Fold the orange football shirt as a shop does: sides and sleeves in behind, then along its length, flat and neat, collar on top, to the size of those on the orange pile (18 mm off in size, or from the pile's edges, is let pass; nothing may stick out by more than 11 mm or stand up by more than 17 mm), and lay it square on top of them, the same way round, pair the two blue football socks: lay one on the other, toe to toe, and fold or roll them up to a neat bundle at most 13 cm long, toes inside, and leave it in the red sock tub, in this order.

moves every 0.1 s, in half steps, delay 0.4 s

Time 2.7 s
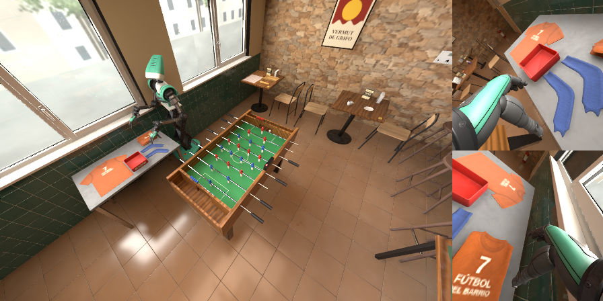C548 R183803647500600500423500436096t515488623i521606624m504606625r487607622l472604602e226782740 L272805573500600500576500565096t515512623i521394624m504394625r487393622l472396602e350776645

hold
R502492506e492500508 L493492510
R505480514498500502500e479498521 L485480523498500502500
R507466522496500506500e466494534 L474466537496500504500
R510456531496500506500e464490540 L465454550496500506500
R514450537496500506500 L459446560496500508500
R498502502500500500500 L502504494500500500500
R498498502
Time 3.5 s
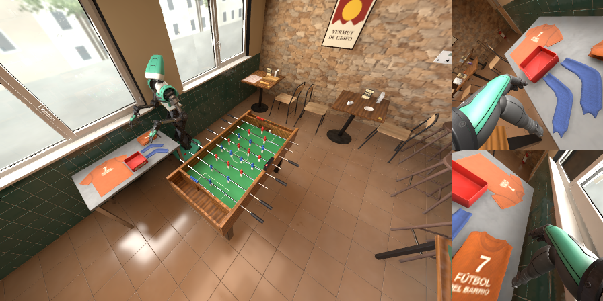C548 R183800650498600498423497436096t515488623i521606624m504606625r487607622l472604602e222782744 L269801577498600498576502565096t515512623i521394624m504394625r487393622l472396602e350777646

hold
hold
hold
hold
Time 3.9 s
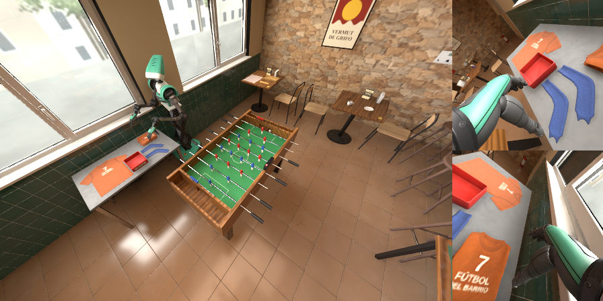C548 R184798650497600497424496436096t515488623i521606624m504606625r487607622l472604602e221781746 L268799579497600498576504565096t515512623i521394624m504394625r487393622l472396602e350777647

B496501500
B489502500
L502498504 B480504500
L508496506500500500500 B471507500
B462509500
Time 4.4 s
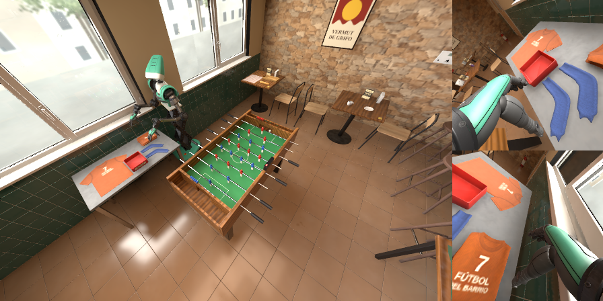C548 R184798650497600497424496436096t515488623i521606624m504606625r487607622l472604602e221782746 L268799578497600498576504565096t515512623i521394624m504394625r487393622l472396602e350777647

B455510501
B449511501
B444512501
B440513500
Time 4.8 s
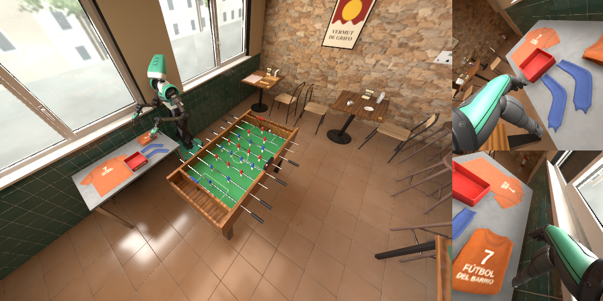C548 R194798656498600497424497436096t515488623i521606624m504606625r487607622l472604602e232781751 L278799584498600498576503565096t515512623i521394624m504394625r487393622l472396602e361777652

B437514500
B434515500
B433515501
L502500500 B433515501
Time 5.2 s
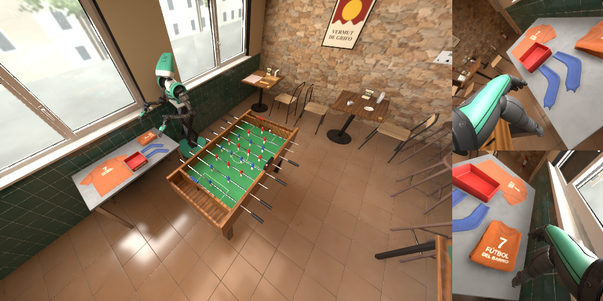C548 R216798667497600497424496435096t515488623i521606624m504606625r487607622l472604602e253782762 L300799595498600498576503565096t515512623i521394624m504394625r487393622l472396602e382777664

B434514501
R498500500 B437513500
B441513500
B446512501
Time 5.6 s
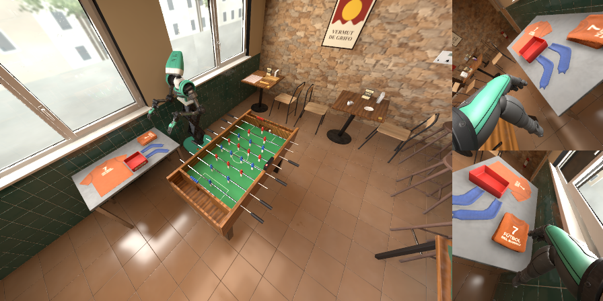C548 R243798680497600497424496435096t515488623i521606624m504606625r487607622l472604602e279782776 L327799609497600498576503565096t515512623i521394624m504394625r487393622l472396602e408777677

B452511501
B459509500
B466507500
B474505500
